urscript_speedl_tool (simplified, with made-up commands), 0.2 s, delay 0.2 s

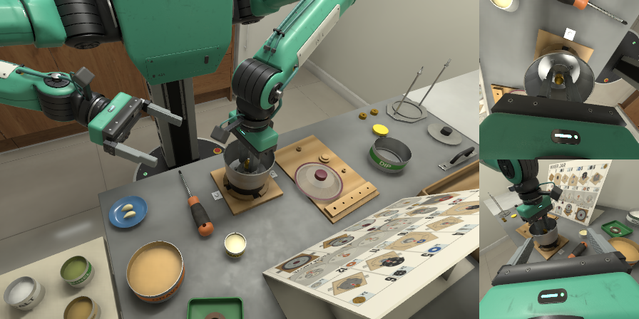R -128 368 383, 94 26 -23, -23 0 -97, 110. L 47 461 414, 0 100 0, -58 0 81, 26. Base. Camera 550, 4 74 67, 100 -6 0

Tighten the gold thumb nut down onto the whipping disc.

right: speedl(in_tool([0.000, 0.000, 0.000, 0.00, 0.00, 0.00]), a=5)
right: rq_move(0)
left: speedl(in_tool([0.000, 0.000, 0.000, 0.04, 0.04, -0.03]), a=5)
left: rq_move(255)
set_base([0.000, 0.000, 0.00])
